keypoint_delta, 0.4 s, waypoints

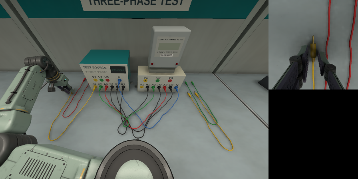R -455 461 437, 0 98 21, 100 0 0, 19. Base. Head 0 46. Camera 492, 0 72 70, 100 0 0

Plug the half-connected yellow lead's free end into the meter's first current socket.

R500511500499499499499499499 B500500500
